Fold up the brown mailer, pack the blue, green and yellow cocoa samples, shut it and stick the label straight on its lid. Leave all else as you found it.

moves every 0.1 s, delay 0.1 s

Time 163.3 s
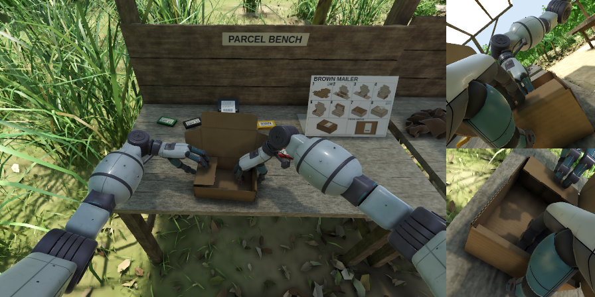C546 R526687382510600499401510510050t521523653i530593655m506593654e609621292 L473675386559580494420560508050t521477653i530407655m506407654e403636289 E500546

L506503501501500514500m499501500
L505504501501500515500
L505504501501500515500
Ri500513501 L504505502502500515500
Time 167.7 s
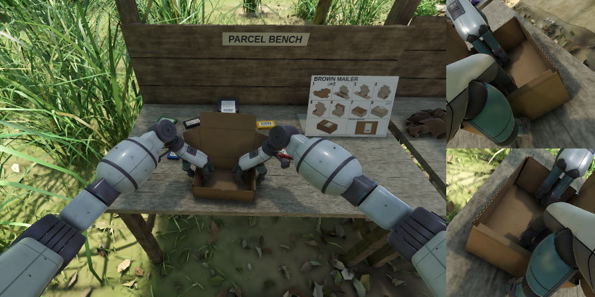C546 R526687383509600499401509510051t521523653i530595655m506593654e609621292 L471687385501600499401501510016t522456651i529421655m506420654e397629293 E500546

L501499501t502484495m500508498
Ri500502501 Lt502482494i500517494m501508497
L501500501
Lt502480493i500518494m501508497
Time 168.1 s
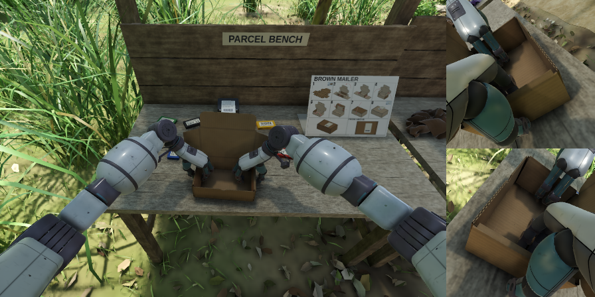C546 R526687382509600499401509510051t521523653i530595655m506593654e609621292 L471687385501600500401501510014t522456651i530422654m506422654e397629293 E500546

Ri500502501
Ri499501500 Lt502478492i499518494m500508497
R503513499 L501500501500500500500t502477491i499518493m500508497
Lt502476491i499519493m500508497
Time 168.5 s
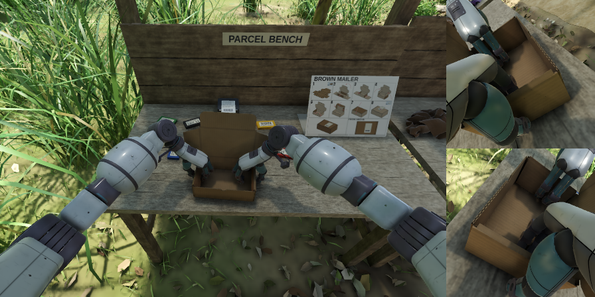C546 R526687382509600499401509510051t521523653i530594655m506593654e609621292 L471687386501600500401501510012t522456651i530424654m506423654e397629293 E500546

R503512499i500501501 Lt503475491m500509497
Lt503474490i499520492
hold
Ri500501501
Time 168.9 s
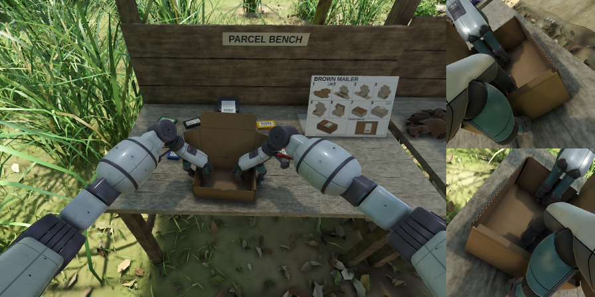C546 R526687382509600499401509510050t521523653i530593654m506593654e609621292 L471687386500600500400500510010t522455651i529425654m506424654e397629293 E500546

hold
hold
R502499500i500501501
R504496499
